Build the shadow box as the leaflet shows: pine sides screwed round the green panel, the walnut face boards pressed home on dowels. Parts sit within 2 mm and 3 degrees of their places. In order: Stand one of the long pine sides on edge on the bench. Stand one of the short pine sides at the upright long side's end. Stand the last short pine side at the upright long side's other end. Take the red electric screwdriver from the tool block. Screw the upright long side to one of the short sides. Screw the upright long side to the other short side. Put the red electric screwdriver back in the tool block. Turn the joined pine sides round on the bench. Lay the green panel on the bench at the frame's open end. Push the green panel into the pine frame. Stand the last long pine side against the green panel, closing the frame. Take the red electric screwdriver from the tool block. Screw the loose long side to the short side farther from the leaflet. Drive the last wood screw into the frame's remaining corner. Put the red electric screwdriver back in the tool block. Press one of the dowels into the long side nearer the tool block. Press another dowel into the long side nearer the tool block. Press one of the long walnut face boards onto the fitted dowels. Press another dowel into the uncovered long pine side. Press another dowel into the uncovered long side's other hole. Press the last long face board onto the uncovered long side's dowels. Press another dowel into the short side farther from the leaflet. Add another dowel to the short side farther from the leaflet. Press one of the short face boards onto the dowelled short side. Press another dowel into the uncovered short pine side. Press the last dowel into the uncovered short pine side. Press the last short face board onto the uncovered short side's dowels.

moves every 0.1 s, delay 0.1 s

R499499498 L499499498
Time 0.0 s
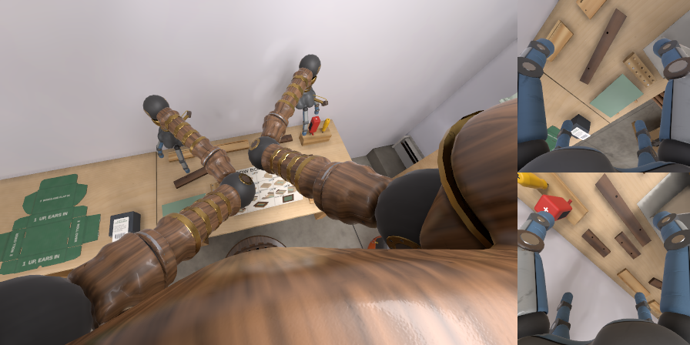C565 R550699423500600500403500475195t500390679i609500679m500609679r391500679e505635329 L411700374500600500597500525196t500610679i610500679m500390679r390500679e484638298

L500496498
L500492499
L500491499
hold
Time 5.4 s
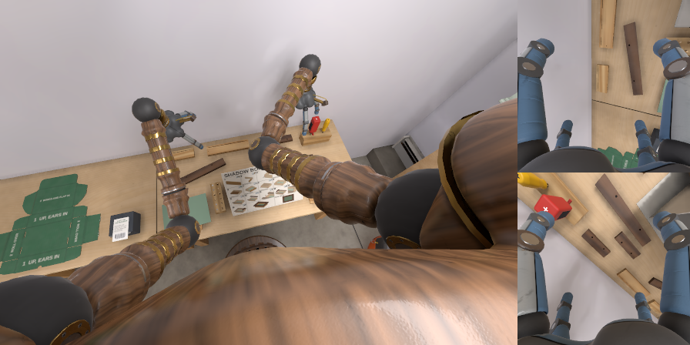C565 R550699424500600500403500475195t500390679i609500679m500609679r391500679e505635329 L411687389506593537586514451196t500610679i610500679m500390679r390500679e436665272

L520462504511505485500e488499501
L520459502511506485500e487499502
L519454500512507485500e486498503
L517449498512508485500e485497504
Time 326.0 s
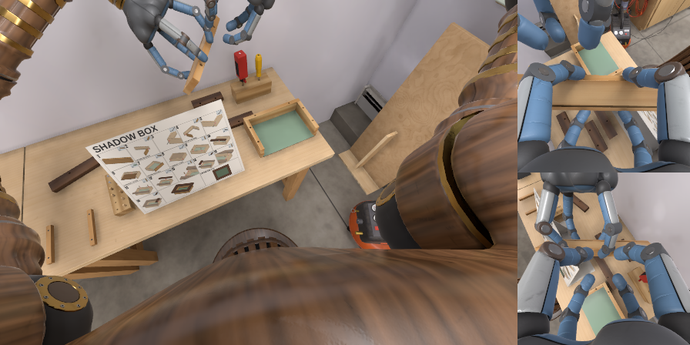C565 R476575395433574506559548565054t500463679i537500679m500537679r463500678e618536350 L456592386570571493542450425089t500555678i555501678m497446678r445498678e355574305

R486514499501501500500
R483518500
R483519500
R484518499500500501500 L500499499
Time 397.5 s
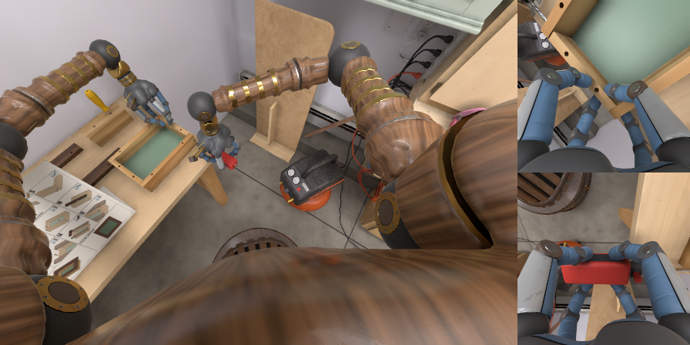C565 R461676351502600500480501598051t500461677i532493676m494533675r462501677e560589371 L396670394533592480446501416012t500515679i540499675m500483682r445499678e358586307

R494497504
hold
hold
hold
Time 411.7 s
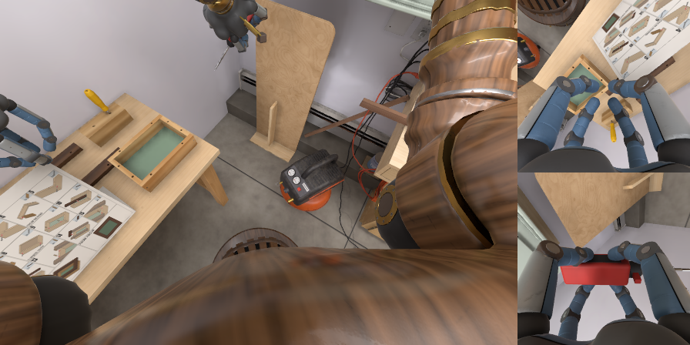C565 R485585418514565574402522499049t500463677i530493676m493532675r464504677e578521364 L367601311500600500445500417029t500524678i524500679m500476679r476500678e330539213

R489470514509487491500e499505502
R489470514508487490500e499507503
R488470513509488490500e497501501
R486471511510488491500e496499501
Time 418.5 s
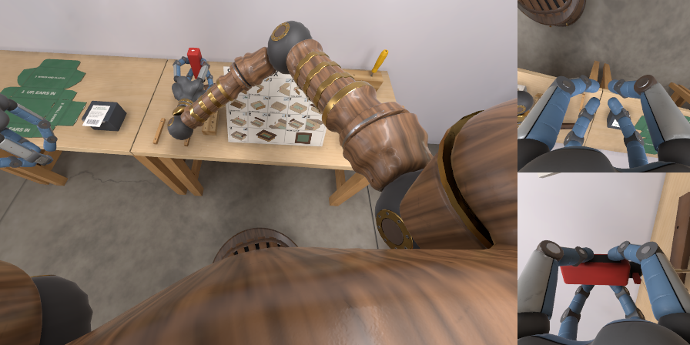C565 R441632425510496599429570510049t500463677i530493676m492532674r464504677e520576367 L367601311500600500445500417029t500524678i524500679m500476679r476500678e331539214

hold
hold
hold
hold
hold
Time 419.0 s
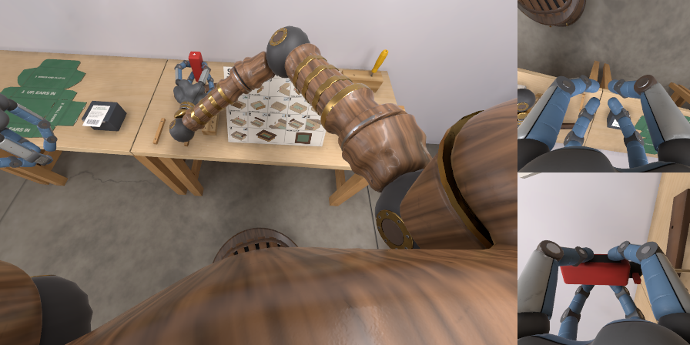C565 R441634425510496599429570510049t500463677i530493676m492532674r464504677e520578367 L367601311500600500445500417029t500524678i524500679m500476679r476500678e330539214

R502497500
hold
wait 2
R502500499
R502502499
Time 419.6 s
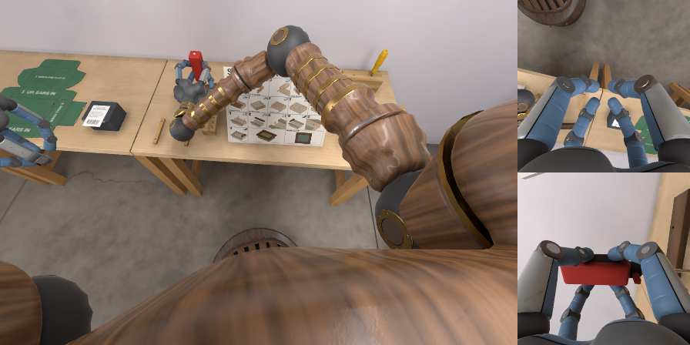C565 R441634425510496599429570510049t500463677i530493676m492532674r464504677e520577367 L367601311500600500445500417029t500524678i524500679m500476679r476500678e330539214

R502503499
R502503499t501528486
R502503499t501528486
R501502499t501528486
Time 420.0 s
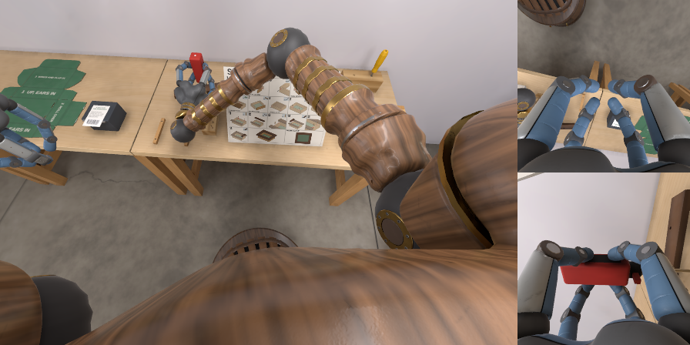C565 R442636425510496599429570510049t500463677i530493676m492532674r464504677e520579367 L367601311500600500445500417029t500524678i524500679m500476679r476500678e330539214

R501502499t501528486i461510472
R501502499t501528486m505461473
R501501499t501528486
R501501499t501528486
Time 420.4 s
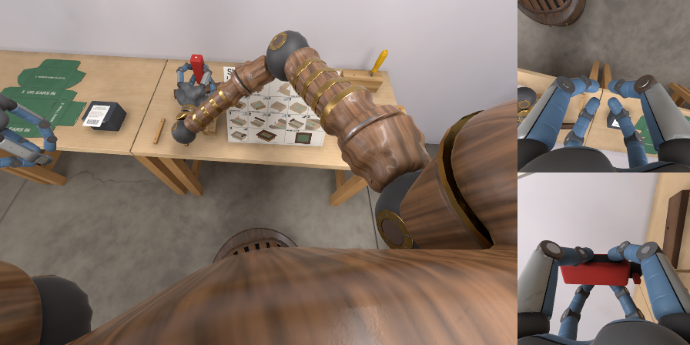C565 R442638425510496599429570510049t500463677i530493675m492532674r464503677e519580366 L367601311500600500445500417029t500524678i524500679m500476679r476500678e330539214

Rt501528486i461510473
Rt501528486
Rt501528486
Rt501528486
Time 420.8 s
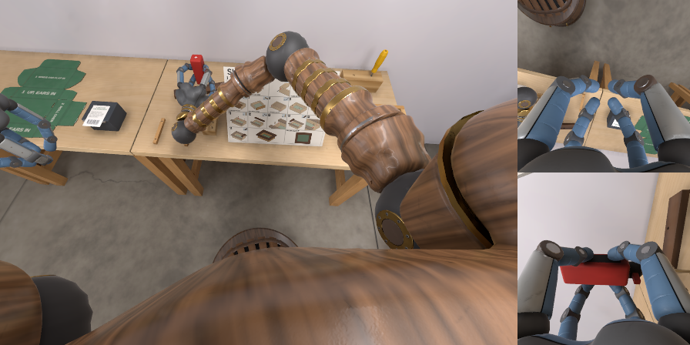C565 R442638426510496599429570510049t500463677i530492675m492532674r464503677e519580367 L367601311500600500445500417029t500524678i524500679m500476679r476500678e330539214

Rt501528486
Rt501528486
Rt501528486
Rt501529486
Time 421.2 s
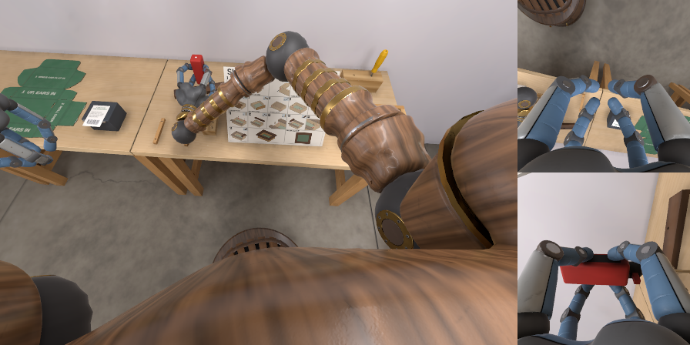C565 R442638426510496599429570510049t500463677i530492675m492531674r464503677e519580367 L367601311500600500445500417029t500524678i524500679m500476679r476500678e330539214

Rt501529486
R501499499t501529485
R502497499t501529485i461510473
R502495499t501529485
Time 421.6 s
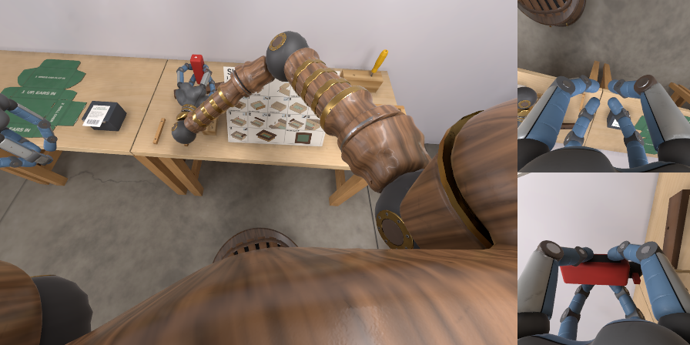C565 R442638425510496599429570510049t500463677i530492675m492532674r464503677e520580367 L367601311500600500445500417029t500524678i524500679m500476679r476500678e330539214

R501491499t501529485
R501487499t501529485
R502484499t501529485
R502482499t501529485
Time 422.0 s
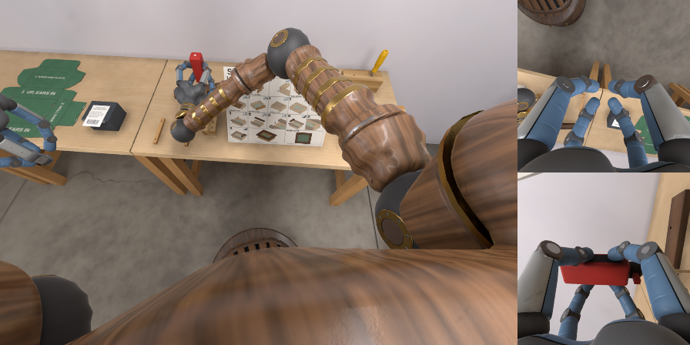C565 R442634425510496599429570510049t500463677i530493675m492532674r464503677e521577367 L367601311500600500445500417029t500524678i524500679m500476679r476500678e330539214

R501481499t501529485
R501482500t501529485e498487501
R502485500t501529485e500491501
R501491499t501529485e499497500
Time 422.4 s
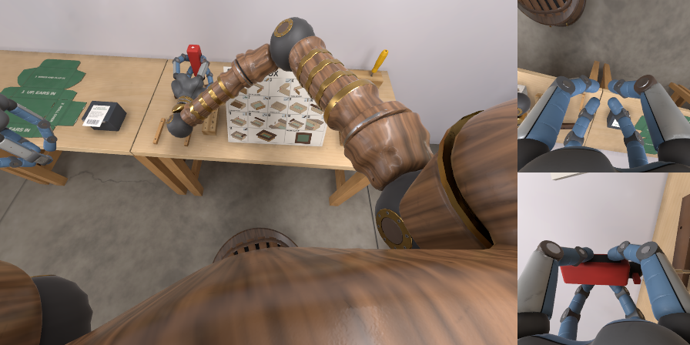C565 R442627425510496599429570510049t500463677i530493675m492532674r464503677e522572368 L367601311500600500445500417029t500524678i524500679m500476679r476500678e330539214

Rt501529485
Rt501529485m505462474
Rt501529485
R502498499t501529485i461509473
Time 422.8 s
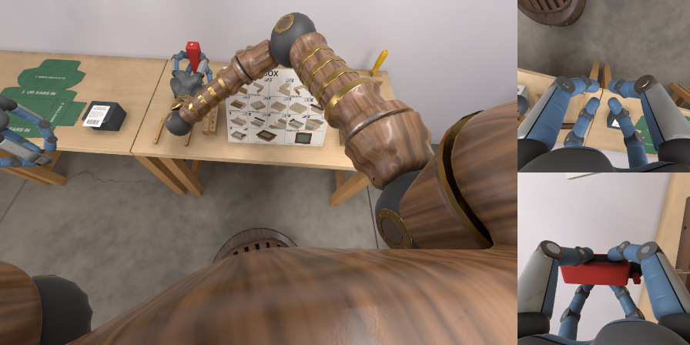C565 R442626425510496599429570510049t500463677i530493675m492532674r464503677e522572368 L367601311500600500445500417029t500524678i524500679m500476679r476500678e330539214

R502487499t501529485 L502499500500498500500
R502474499500500501500t501529485 L503499500499496500500
R502470500497502505500t501529485 L504499501498494500500
R502473501493504510500t501529485m506462474 L505499502497492500500
